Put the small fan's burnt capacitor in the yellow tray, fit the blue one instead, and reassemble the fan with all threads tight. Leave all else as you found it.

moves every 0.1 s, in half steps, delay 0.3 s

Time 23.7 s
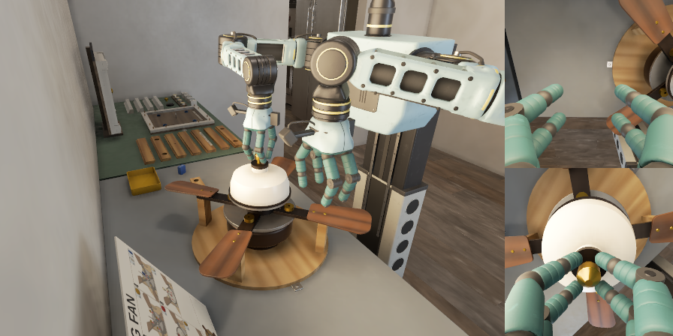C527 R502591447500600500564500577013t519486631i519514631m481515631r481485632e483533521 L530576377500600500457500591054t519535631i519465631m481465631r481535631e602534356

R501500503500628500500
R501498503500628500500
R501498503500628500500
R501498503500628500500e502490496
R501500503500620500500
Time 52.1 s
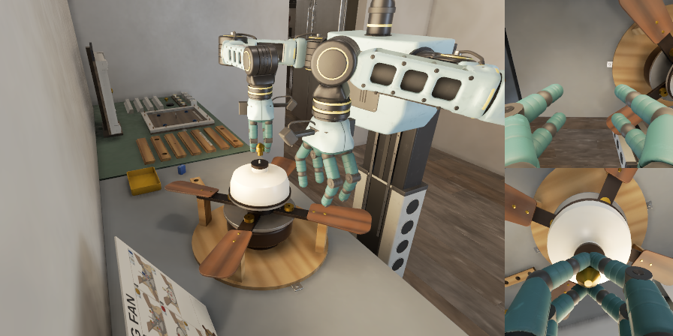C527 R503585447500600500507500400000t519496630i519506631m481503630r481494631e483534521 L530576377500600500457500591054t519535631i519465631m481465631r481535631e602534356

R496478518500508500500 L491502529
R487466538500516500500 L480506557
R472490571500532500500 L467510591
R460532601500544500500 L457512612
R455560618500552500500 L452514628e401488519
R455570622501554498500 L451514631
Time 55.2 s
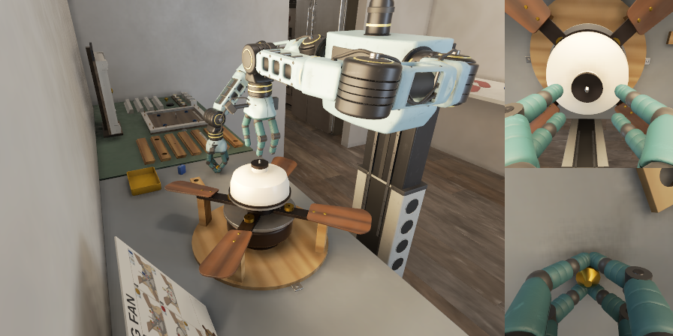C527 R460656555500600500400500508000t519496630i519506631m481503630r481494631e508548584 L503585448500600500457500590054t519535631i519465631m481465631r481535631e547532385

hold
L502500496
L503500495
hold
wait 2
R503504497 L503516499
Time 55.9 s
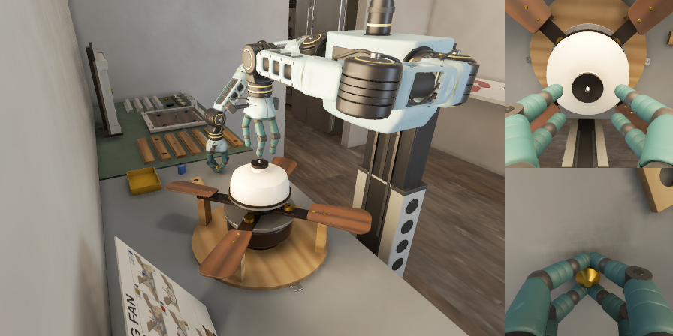C527 R460656555500600500400500508000t519496630i519506631m481503630r481494631e508548584 L503585447500600500457500590054t519535631i519465631m481465631r481535631e547532385

R503506497t500512493i500477485m500480487r500521487 L503534499
R503508497t500497498i500496495m500499496r500504496 L503548499
Rt500486501i500512499m500514500r500489500 L503550499
R503508497t499485502i500514500m500516501r500487501 L501544498e500510500
R502500496i500515502m500515502r500487502 L503534499e500506500
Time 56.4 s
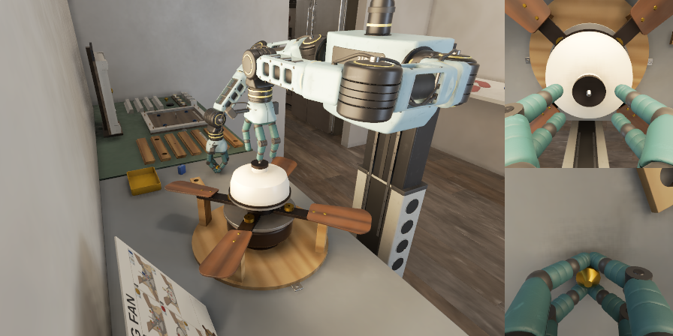C527 R460656555500600500400500508000t519495630i519506631m481504630r481493630e508548584 L503589447500600500457500590054t519535631i519465631m481465631r481535631e547533385

R503472497 L504526500e500506500
R504438495t500498500i500504500m500504500r500497500e507488510 L504520500e499510502
R508406477i500501500m500501500r500499500e529468524
R516386457 L503506499
R523380431
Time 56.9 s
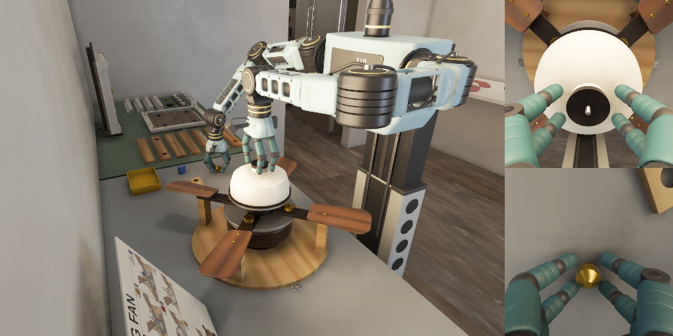C527 R460655555500600500400500508024t518480631i519520631m481520631r481480631e508548584 L502598447500600500457500590054t519535631i519465631m481465631r481535631e547537385

R528386414
R530390401
R531390398
R531390398
R533392399
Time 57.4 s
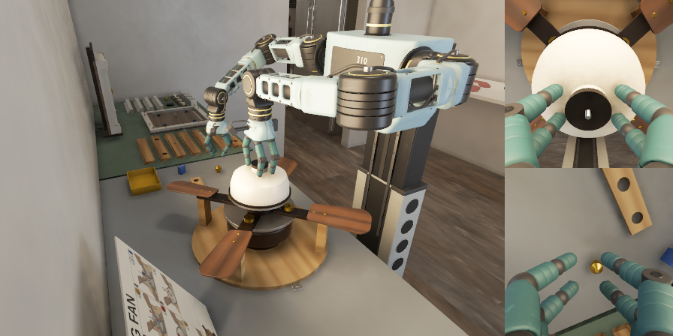C527 R464630542499600500400499508025t518480631i519520631m481520631r481480631e514542590 L503599447500600500457500590054t519535631i519465631m481465631r481535631e547537385

R533394399
R532396402e446490460
R527412418e450488460
R522432438e459488464
R515460463e474494475
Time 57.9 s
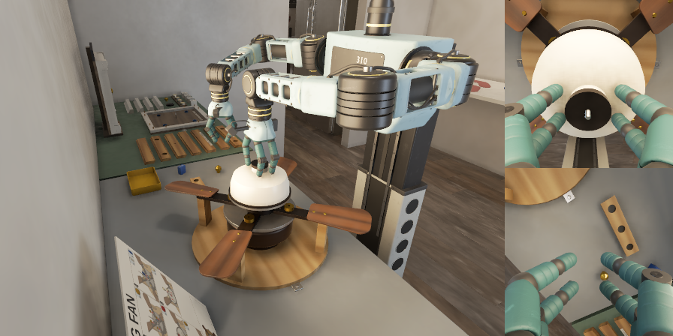C527 R470605519499600500400500508025t518480631i519520631m481520631r481480631e509541586 L502599447500600500457500590054t519535631i519465631m481465631r481535631e546537385

Re487496490
L504498500
hold
hold
R503498497
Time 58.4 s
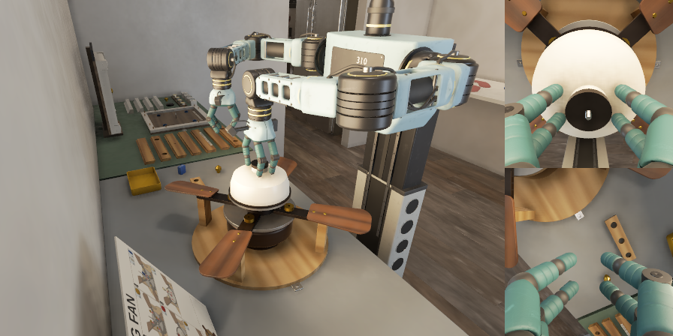C527 R473594509500600500400500508025t518480631i519520631m481520631r481480631e502539580 L502599447500600500457500590054t519535631i519465631m481465631r481535631e546537385

hold
R503498497
R505498494
hold
R504498495
hold
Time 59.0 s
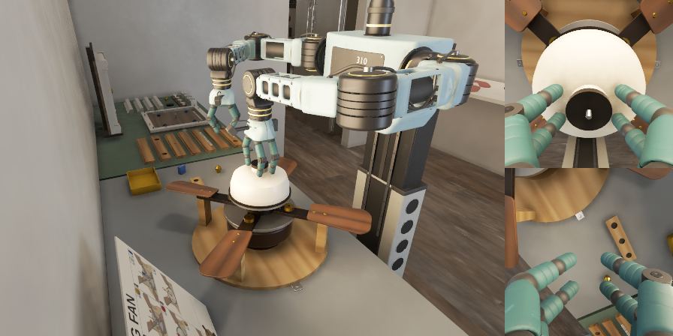C527 R473594508500600500400500508025t518480631i519520631m481520631r481480631e502539580 L503599447500600500457500590054t519535631i519465631m481465631r481535631e547537385

hold
Lt500496500i500504500m500504500r500496500
Lt500495500i500505500m500505500r500495500
Lt500495500i500505500m500505500r500495500
Lt500495500i500505500m500505500r500495500
Lt500495500i500505500m500505500r500495500
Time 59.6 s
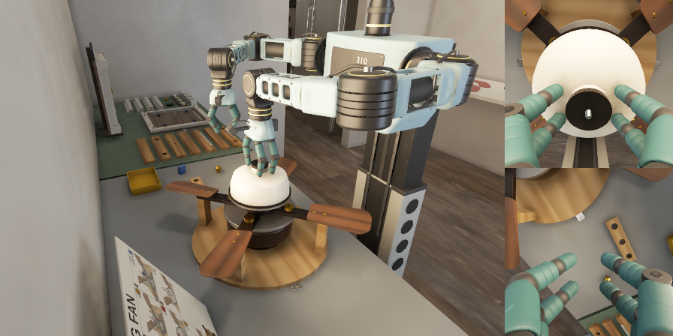C527 R474594508500600500400500508025t518480631i519520631m481520631r481480631e501539579 L503599447500600500457500590051t519534631i519466631m481466631r481534631e547537385

Lt500495500i500505500m500505500r500495500
Lt500494500i500505500m500505500r500495500
Lt500494500i500505500m500506500r500495500
Lt500494500i500505500m500506500r500495500
Lt500494500i500505500m500506500r500495500
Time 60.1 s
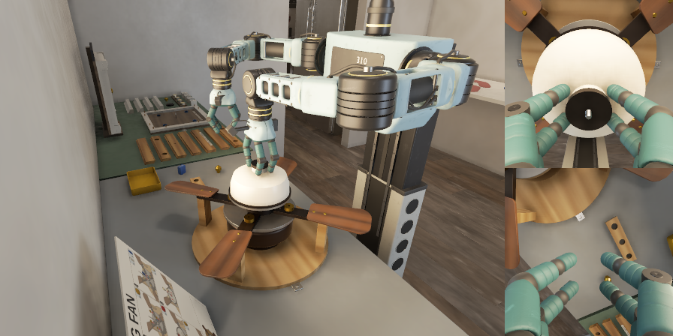C527 R474594508500600500400500508025t518480631i519520631m481520631r481480631e501539579 L503599447500600500457500590035t519525631i519474631m481474631r481526631e547537385

Lt500500499i500505500m500501500r500495500
Lt500494498i500507498m500508498r500493498
Lt500484493i500522491m500524490r500478491
Lt500475489i500535482m500536481r500466482
Lt500473487i500538479m500538478r500463479
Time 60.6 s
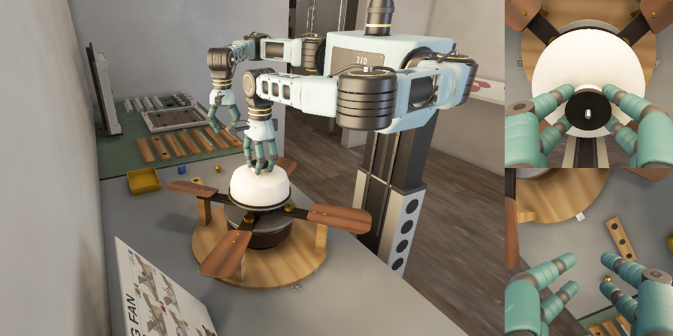C527 R474594508500600500400500508025t518480631i519520631m481520631r481480631e501539579 L503599447500600500457500591028t519522631i519477632m481477632r481522632e547537385

hold
Lt499480492i500530486m500530486r500472487
Lt499482494i500527488m500527488r500475489
L504498500
Lt499482493
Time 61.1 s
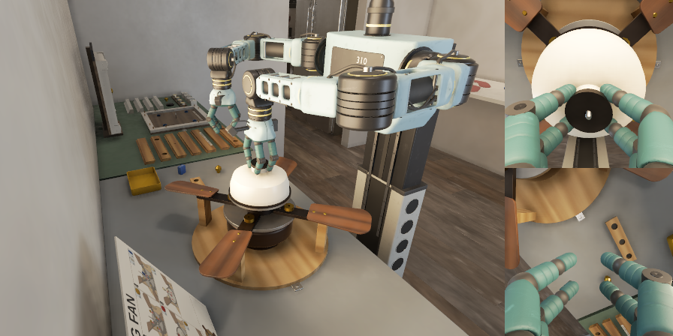C527 R474594508500600500400500508025t518480631i519520631m481520631r481480631e501539579 L503599447500600500457500590024t520519630i519479631m481480631r481519630e547537385

hold
hold
L503486499
L503472499
L503448499
L504426500
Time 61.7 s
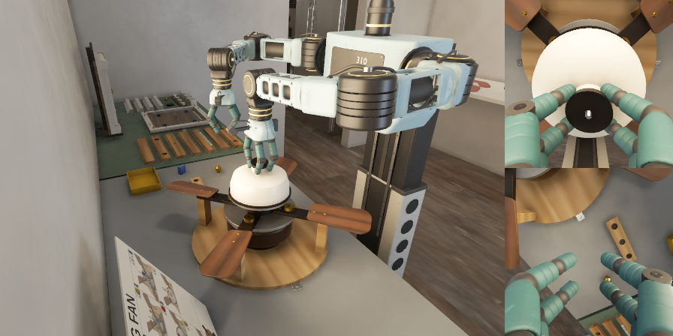C527 R474594508500600500400500508025t518480631i519520631m481520631r481480631e501539579 L503599447500600500457500590024t520520630i519479631m481481631r481518630e547537385

L504406500t498479491i501531484m501529485r501473486
R506498496 L504396500t498477490i501535482m501532483r501469484
R516494474 L504386495t498474488i501538479m501535480r501466481
R529492445 L509386489t499475488m501535480r501467481
R545488411 L527412460m501535480r501467481
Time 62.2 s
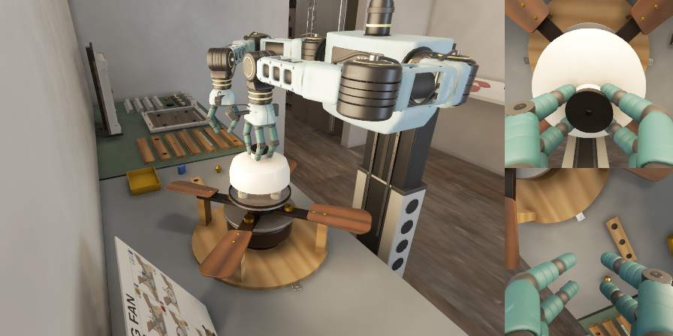C527 R474594508500600500400500508025t518480631i519520631m481520631r481480631e501539579 L503587447500600500457500590024t520519630i519479631m481481630r481518630e547532384

R557486385e436494409 L547450427i501538478m501535480r501467481
R565484372e435490391 L562504403
R567482368e441490378 L566548394
R568484371e452492375 L567576397
R567482372e464488362 L568584399i501537479m501534480r501468482
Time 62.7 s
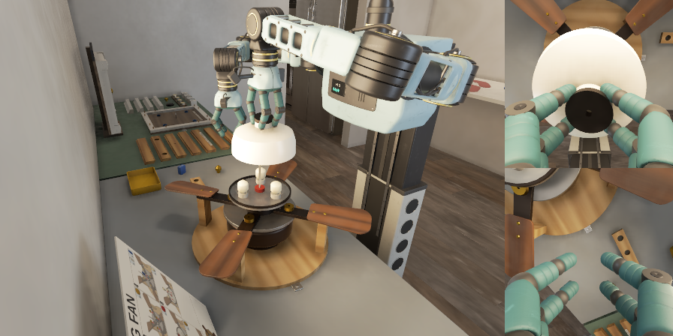C527 R480592494500600500400500508025t518480631i519520631m481520631r481480631e493538569 L506566441500600500458500591024t520519630i519479631m481482630r481517630e552523380

R566484374 L567584401
R562484379 L567582401t498475489i501538478m501534480r501468482
R554486397 L567582403
R542490423 L567584403i501538478m501534480r501468482
R524494456 L564582404i501537478m501534480r501468482
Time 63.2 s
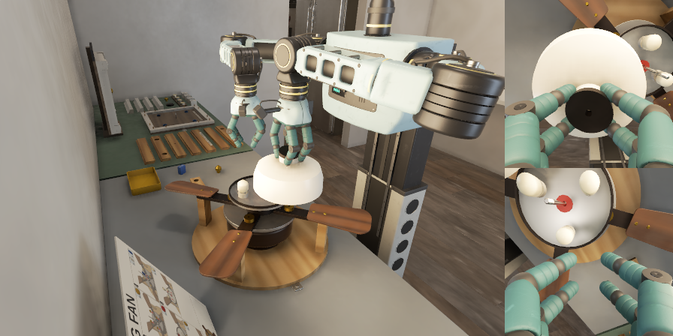C527 R496588461500600501400500508025t518480631i519520631m481520631r481480631e482535533 L522583415500600501458499591024t520519630i519479631m481482630r481517630e579535360

L564582404i501537478m501534480r501469482
L563582406i501538478m501534480r502469482
L561586409i502537478m502534480r502468482
L555598418i502537478m502534480r502468482
L549608428i502537478m502534480r502468482
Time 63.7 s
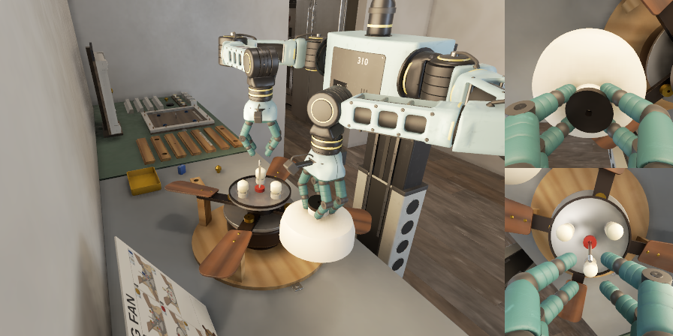C527 R503587447500600500400500508025t518480631i519520631m481520631r481480631e483535521 L536601394500600501458499591024t520519630i519479631m481482630r481517630e602541356

L534616450i502537478m502534480r502469482
L521614468i502537478m502534480r502469482
L510590487i502537478m502534480r502469482
L503562497i502537478m502534480r502469482e478510496
L501538503i502537478m502534480r502469482
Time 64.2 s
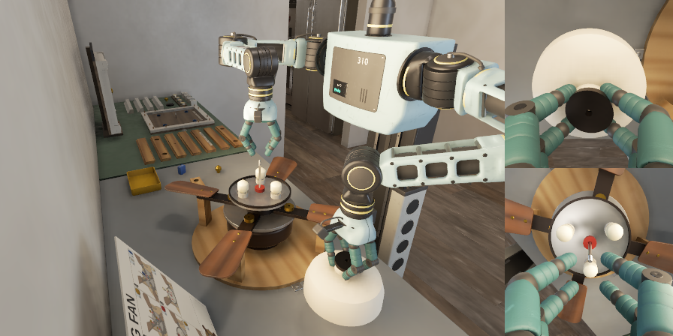C527 R503587447500600500400500508025t518480631i519520631m481520631r481480631e483535522 L547624376500600501457499590024t520519630i519479631m481482630r481517630e617544358

L498526504t497475489i502538478m502534481r502469482
L500514504i502537478m502534480r502469482
Li502537478m502534480r502469482
Li502537478m502534480r502469482
Li502537478m502534480r502469482
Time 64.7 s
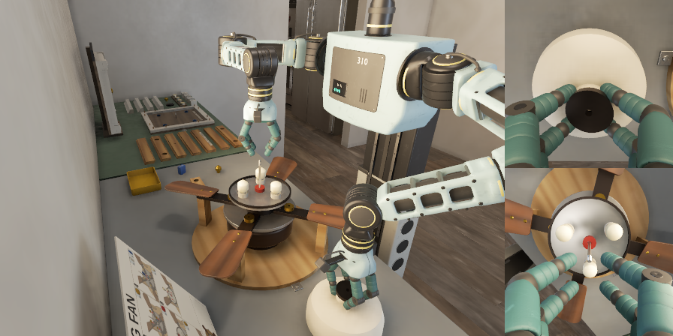C527 R503587448500600500400500508025t518480631i519520631m481520631r481480631e483535522 L549640374500600500457500590024t520519630i519479631m481482630r481517630e613547358

Li502537478m502534480r502469482
Li502537478m503534480r503469482
Li502537478m503534480r503469482
R500498504 L498498504i503537478m503534480r503469482
R498500508 Li503537478m503534480r503469482
L497498505i503537478m503534480r503469482
Li503537478m503534480r503469482
Li503538478m503534481r503469483
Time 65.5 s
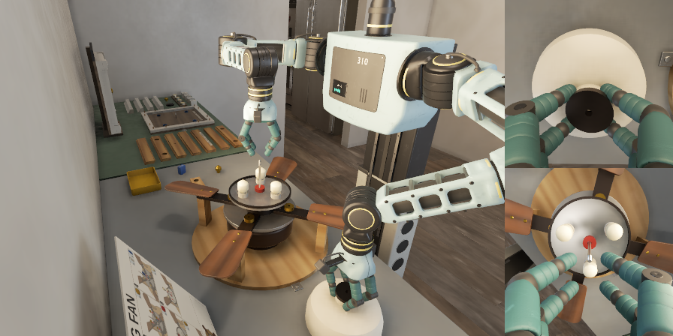C527 R503587448500600500400500508025t518480631i519520631m481520631r481480631e483535522 L548640374500600500457500590024t520519630i519479631m481482630r481517630e613547358

Li503538478m503534481r503469483
Li503538478m503534481r503469483
R502500505t500502500i500498500m500498500r500502500 L502500501t499480492i502531484m502528486r502474487
R503510523t500505499i500493498m500493498r500508498 Lt499492497i501513495m501511496r501490496
R504526544t500502500i500498500m500498500r500502500 Lt500501500i500499500m500499500r500501500
R506554560t500506498i500490497m500491497r500510497 Lt500503500i500497500m500497500r500503500
R503578565t500499501i500501501m500502501r500498501 Lt500504500i500495500m500495500r500504500
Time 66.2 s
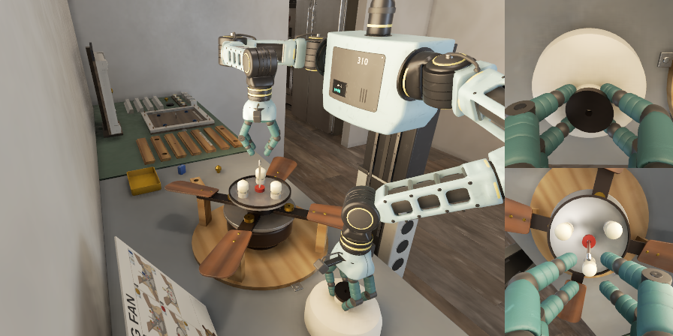C527 R502587448500600500400500508023t518481631i519520631m481519631r481481631e482535522 L548641374500600500457500590024t520519630i519479631m481482630r481517630e612547358

R503588550i500502501r500497501 Lt499514500i500486500m500484500r500516500
R503584528t500497501m500504502 Lt499516500i500485500m500484500r500519500
R502566510 Lt498512500i500491500m500489500r500516500
R503546503 L501496503t499503500i500497500r500506500
R502530501 L501474503i500501500
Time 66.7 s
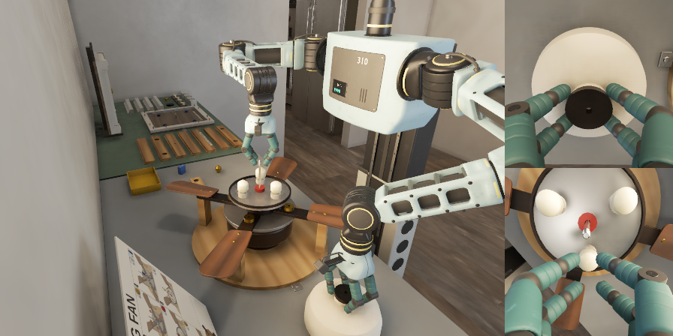C527 R503602460500600499400500508017t518483631i519516631m481517630r481484631e482541533 L548641374500600500457500590043t520529631i519470631m481473631r481526630e612547358

R501524503 L498444504
R501514503 L489410504
L473386505
L456374509
R501500503 L445372510
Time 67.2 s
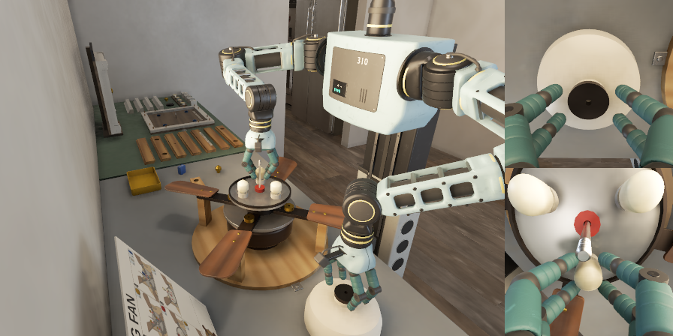C527 R503612460500600500400500508020t518482631i519518631m481518631r481482631e482546533 L547632374500600500457500590055t519536631i519464631m481465631r481536630e615545358

L438374511
L437380513
L447398511
L460420510
L477452507e470484497
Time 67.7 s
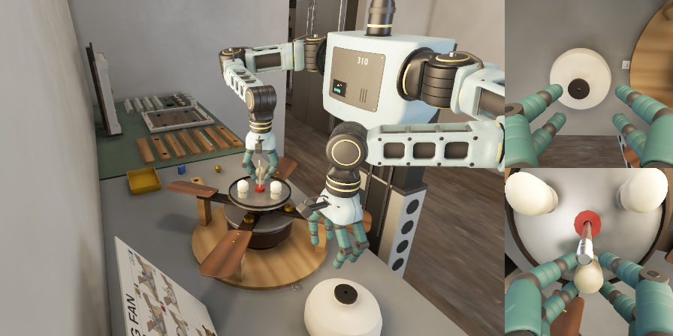C527 R503612460500600500400500508020t518482631i519518631m481518631r481482631e482546533 L535604376500600500457500590055t519536631i519465631m481465631r481536630e609541357

L489476504
hold
L501498503
hold
Rt500505500i500495500m500495500r500505500
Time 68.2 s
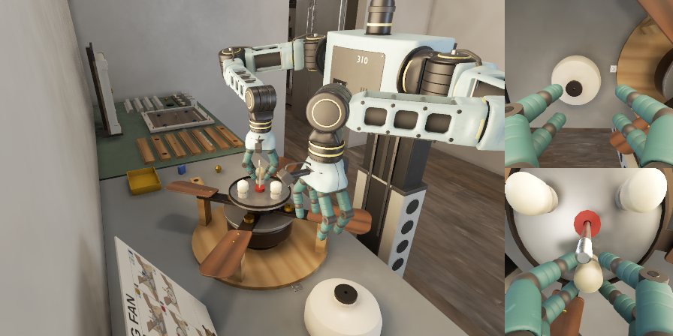C527 R503612460500600500400500508020t518482631i519518631m481518631r481482631e482546533 L530593377500600500457500591055t519536631i519465631m481465631r481536630e603538356

hold
Rt500505500i500495500m500495500r500505500
R499500502t500505500i500495500m500495500r500505500
Rt501500500i500495500m500495500r500505500
Rt500499500i500501500m500495500r500505500
Ri500501500m500495500r500501500
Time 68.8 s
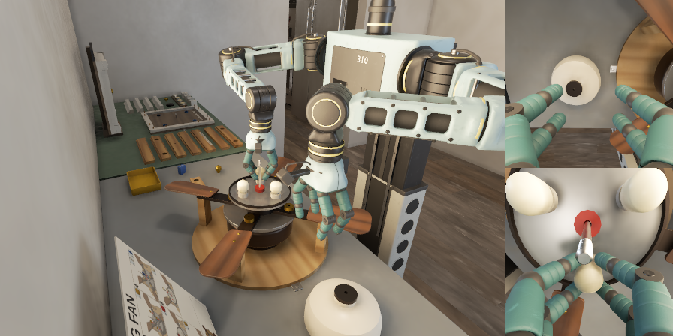C527 R503612460500600500400500508011t518486631i519514631m481513631r481487631e482546533 L530593377500600500457500591055t519536631i519465631m481465631r481536630e603538356

Rt500506498i500492497m500493497r500508497
R501500503502502501500t500517493i500476488m500479488r500522488
Rt500522489i500469482m500472482r500530481
R501498503500500500500m500475483
R501494503i500473483
R503490503m500476484
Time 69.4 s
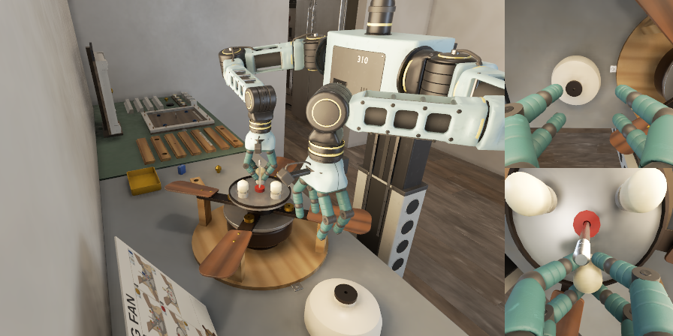C527 R503612460500600500400500509004t519489630i519509631m481506630r481492630e482546533 L530593377500600500457500590055t519536631i519465631m481465631r481536630e603538356

R503486503t498516491i500470480m500473481r500530480
R503484503t498518489i500468476m500470477r500533476
R502488501t498514492i500473482m500475483r500527482
R502486501t498513493i500474483m500476484r500526483
R501466503
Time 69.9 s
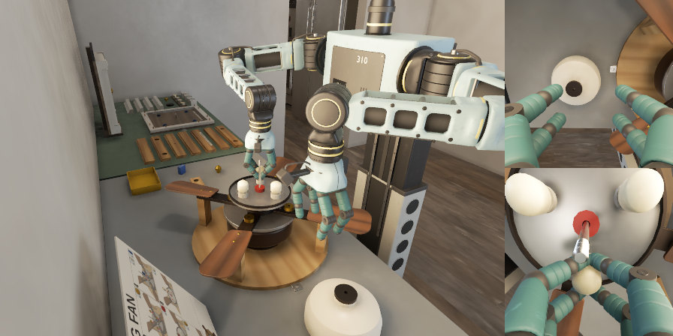C527 R503611460500600500400500509000t520495628i519506630m481504629r481493630e482546533 L530593377500600500457500590055t519536631i519465631m481465631r481536630e603538356

R500440504
R492412512
R480398519t499516491i500471480m500473481r500530480
R453434545t498518489i500468476m500470477r500533476
R427488568t498520487i500465472m500467473r500536472
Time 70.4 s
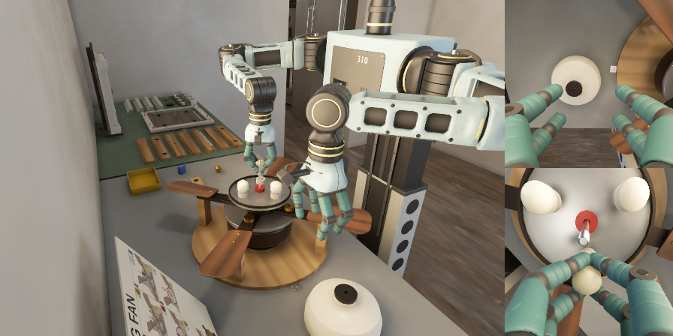C527 R503605460500600500400500509000t520495628i519506630m481504629r481493630e482543534 L530593377500600500457500590055t519536631i519465631m481465631r481536630e603538356

R413540583
R410568586
R411582584r500535472
R412584583
R414584582
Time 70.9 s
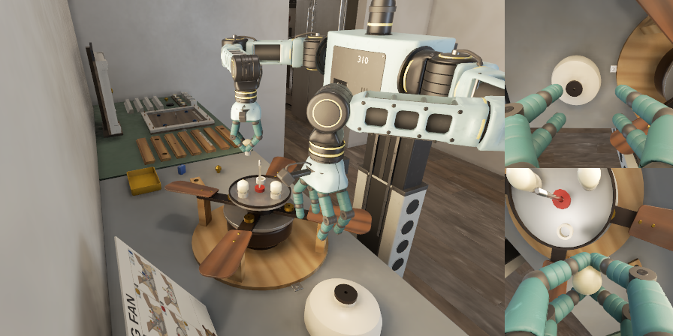C527 R489597473501600500400501509000t520496628i519506629m481504629r481494630e485540551 L530593377500600500457500590055t519536631i519465631m481465631r481536630e603538356

R414584582
R414584582
R414586582
R422592574e506518507
R432598566
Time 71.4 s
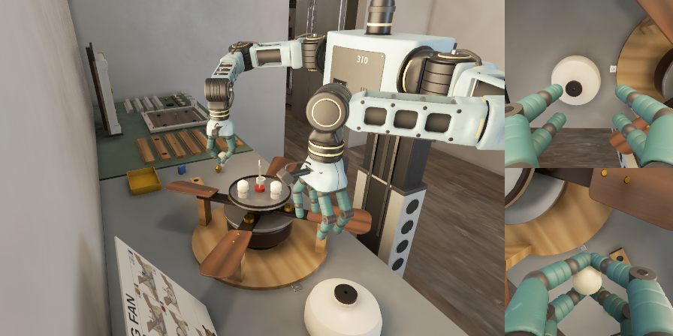C527 R471614489501600500400501509000t520496627i519506629m481504629r481494630e490545562 L530593377500600500457500590055t519536631i519465631m481465631r481536630e603538356

R454592543
R478578523
R494550508
hold
hold
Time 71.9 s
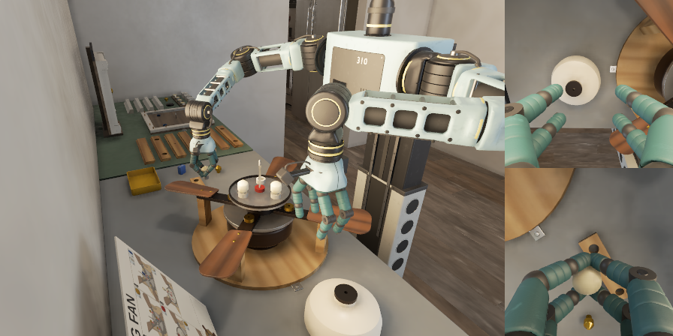C527 R454635505501600500400501509000t520496627i519506629m481504629r481494630e491550564 L529593377500600500457500590055t519536631i519465631m481465631r481536630e603539356

Rt498516491i500470479m500472480r500530479
Rt499513493i500474483m500476484r500526483
hold
hold
R503500499
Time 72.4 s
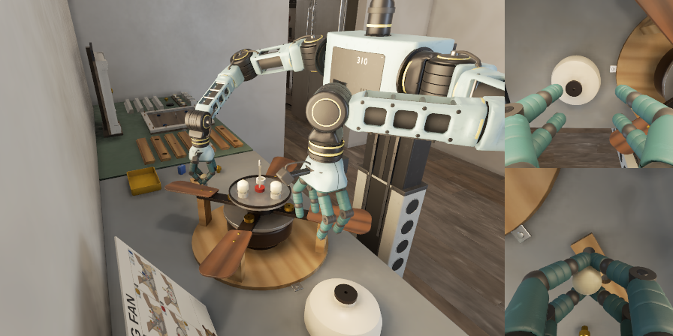C527 R453642506500600500400500508000t520496628i519506629m481504629r481494630e491552563 L530593377500600500457500590055t519536631i519465631m481465631r481536630e603539356

R503498497
hold
hold
hold
R500518500
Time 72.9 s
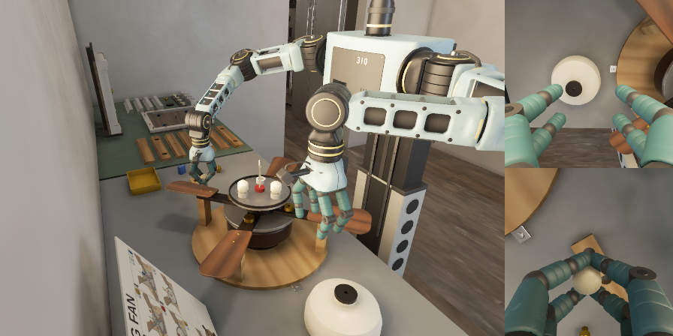C527 R453642505500600500400500509000t520496628i519506629m481504629r481494630e491552563 L530593377500600500457500590055t519536631i519465631m481465631r481536630e603539356

R499538502
R499546502
R499540502t498515491i500471480m500473481r500530480
R501530503t498518489i500468476m500470477r500533476
R502524501t498520487i500465472m500467473r500535472
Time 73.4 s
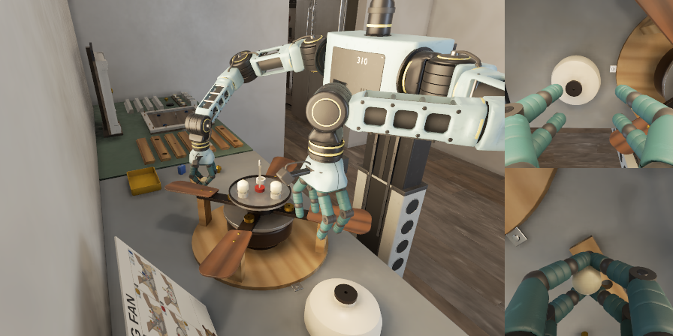C527 R453647505501600500400501509000t520496628i519506629m481504629r481494630e491555561 L530593377500600500457500590055t519536631i519465631m481465631r481536630e603539356

R502520501t498518489i500467476m500469477r500533475
R502518501t498513493i500474483m500476484r500526483
hold
hold
R502500501
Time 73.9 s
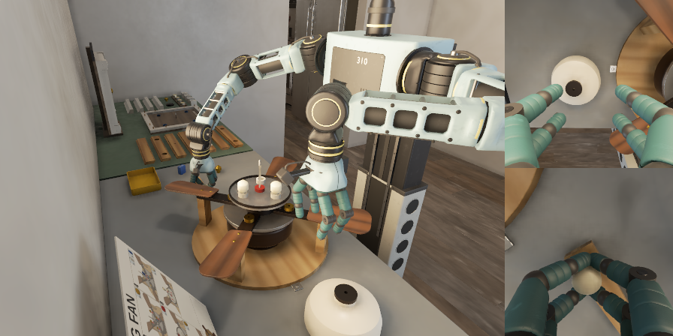C527 R453653505501600500400500509000t520496628i519506629m481504629r481494630e490557559 L530593377500600500457500590055t519536631i519465631m481465631r481536630e603539356

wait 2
Rt499511495i500477486m500479487r500523486
Rt499501499i500490494m500492495r500510494
Rt499490502i500507500m500509501r500494500
Rt499486503i500513501m500515502r500488501
Rt499485503i500514502m500516502r500487501
Rt499486503i500511502r500487502
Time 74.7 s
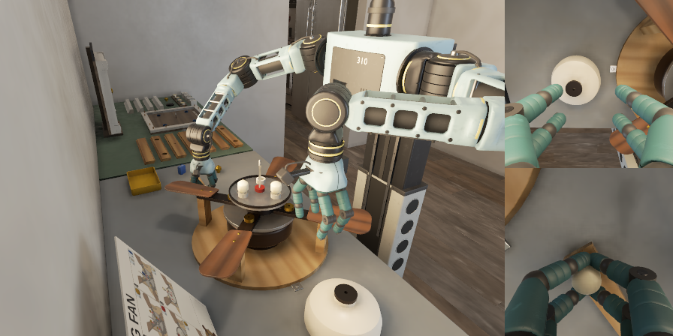C527 R453654505500600500400500509000t520494628i519507629m481505629r481493630e490558558 L530593377500600500457500590055t519536631i519465631m481465631r481536630e603539356

Rt498491502i500504501m500504501r500490502
Rt499499500r500498500
Rt499503500i500499500r500502500
Rm500499500
R502500501
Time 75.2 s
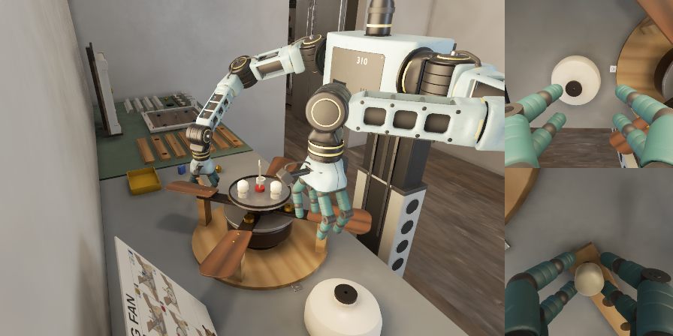C527 R453654505500600500400500509026t519477631i519520631m481520631r481479631e490558558 L530593377500600500457500591055t519536631i519465631m481465631r481536630e603539356

R502502501
hold
hold
R502484501
R502460501
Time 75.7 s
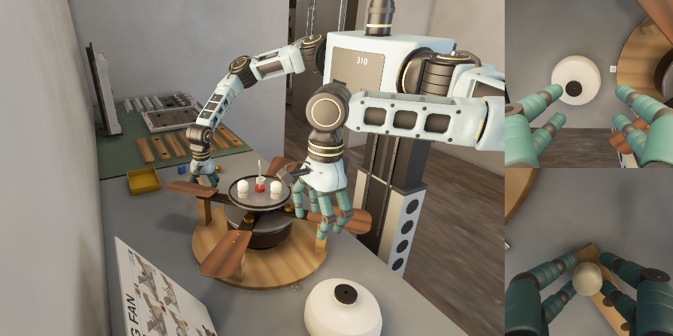C527 R453654505500600500400500509023t518480631i519519631m481519631r481481631e490558558 L530593377500600500457500590055t519536631i519465631m481465631r481536630e603539356

R503428497500502500500
R507404490500504500500
R520394470500510500500
R537398442500520500500
R550408420501528498500e481470474
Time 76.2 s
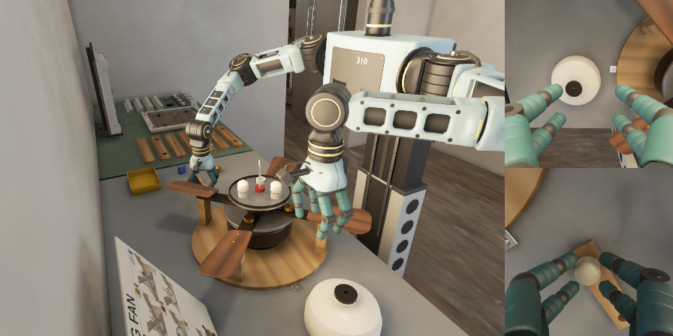C527 R453646505500600500400500509023t518480631i519519631m481519631r481481631e491553562 L529593377500600500457500591055t519536631i519465631m481465631r481536630e603539356

R556414407501534498500e476478456
R560418402501536498500e474480446
R561418400501536498500
R563420401500534500500
R562418403500534500500
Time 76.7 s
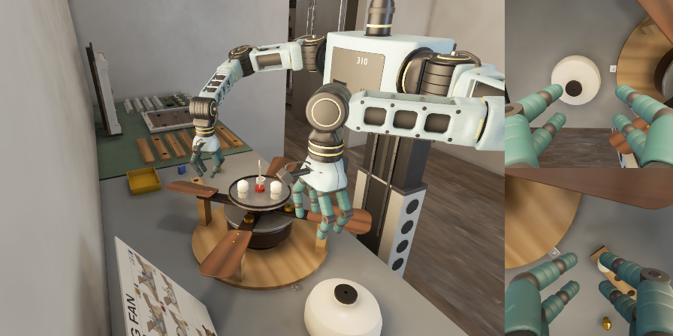C527 R462624490500600500404500528023t518480631i519519631m481519631r481481631e488547557 L530593377500600500457500590055t519536631i519465631m481465631r481536630e603538356

R562418403500534500500
R560420402499534497500
R560422402499534497500
R560422402500534500500
R561448405500534500500
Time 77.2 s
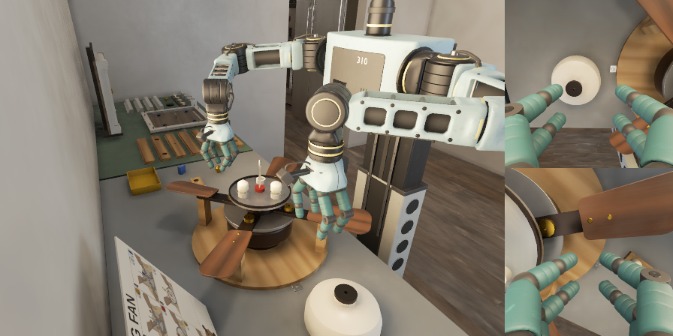C527 R474607469499600500414499551023t518480631i519519631m481519631r481481631e483544544 L530593377500600500457500590055t519536631i519465631m481465631r481536630e603539356

R559494410500532500500
R545542430498526499500
R526576462
R510582487497506501500e506532483
R501566503e503524499
